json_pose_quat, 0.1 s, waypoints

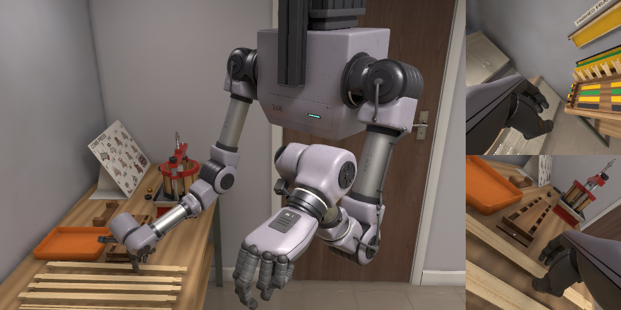R 380 -399 31, 1 1 -100, -73 -69 -1, 34, tips 15 22 125, 23 71 126, 5 70 125, -11 40 63, -27 39 56. L 508 288 410, 29 6 -95, -96 0 -29, 22, tips 15 -28 124, 22 -66 126, 5 -65 125, -11 -40 66, -27 -37 60. Base. Camera 837 625 815, -61 -71 -36, -75 66 -3
{"right": {"position": [0.380, -0.399, 0.031], "rotation": [0.008, -0.919, 0.395, -0.001], "gripper": 0.034, "thumb": [0.015, 0.022, 0.125], "index": [0.023, 0.071, 0.126], "middle": [0.005, 0.070, 0.125], "ring": [-0.011, 0.040, 0.063], "little": [-0.027, 0.039, 0.056]}, "left": {"position": [0.508, 0.288, 0.410], "rotation": [0.128, -0.701, 0.697, -0.082], "gripper": 0.022, "thumb": [0.015, -0.028, 0.124], "index": [0.022, -0.066, 0.126], "middle": [0.005, -0.065, 0.125], "ring": [-0.011, -0.040, 0.066], "little": [-0.027, -0.037, 0.060]}, "base": [0.000, 0.000, 0.000]}

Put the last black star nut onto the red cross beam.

{"right": {"position": [0.380, -0.399, 0.046], "rotation": [0.004, -0.921, 0.391, -0.002], "thumb": [0.014, 0.022, 0.124], "index": [0.022, 0.071, 0.126], "middle": [0.005, 0.071, 0.125], "ring": [-0.012, 0.040, 0.065], "little": [-0.027, 0.038, 0.059]}, "left": {"rotation": [0.128, -0.698, 0.700, -0.085], "gripper": 0.023}}
